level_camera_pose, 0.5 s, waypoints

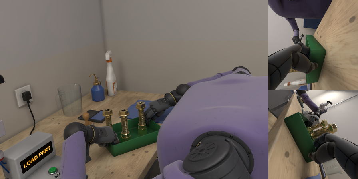R 35 495 1012, -57 81 12, -70 -41 -58, 0, tips 17 35 105, 26 49 106, 7 49 106. L -135 496 830, -13 74 66, -93 15 -35, 0, tips 17 -36 105, 26 -51 107, 7 -51 107. Camera 532, -2 32 95, 100 6 0
R509624503443581512430459442000t500500500i500500500m500500500 L466624458487574566407515465000t500500500i500500500m500500500

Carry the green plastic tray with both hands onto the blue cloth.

R509620503442581512430459442000t504525486i500481489m500490495 L466621458t503475486i500520489m500512495
